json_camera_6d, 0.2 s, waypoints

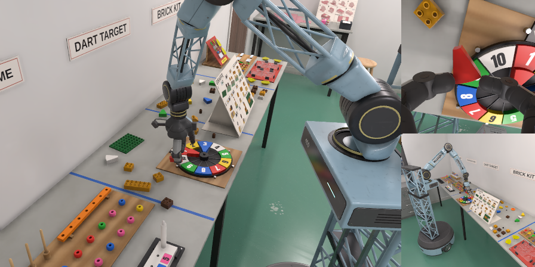R -77 84 1268, 1 85 53, 14 -53 84, 31, tips 0 -29 158, 30 106 170, 0 25 160, -30 106 171. Base. Camera 826, 6 -85 -53
{"arm": {"position": [-0.077, 0.084, 1.268], "rotation": [-0.990, -0.063, 0.125, 0.139, -0.530, 0.837], "gripper": 0.031, "thumb": [0.000, -0.029, 0.158], "index": [0.030, 0.106, 0.170], "middle": [0.000, 0.025, 0.160], "ring": [-0.030, 0.106, 0.171]}, "base": [0.000, 0.000, 0.000]}

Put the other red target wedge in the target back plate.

{"arm": {"position": [-0.042, 0.081, 1.276], "rotation": [-0.899, -0.216, 0.381, 0.437, -0.466, 0.769], "gripper": 0.016, "thumb": [0.000, -0.027, 0.157], "index": [0.030, 0.107, 0.170], "middle": [0.000, 0.020, 0.158], "ring": [-0.030, 0.105, 0.171]}, "base": [0.000, 0.000, 0.000]}
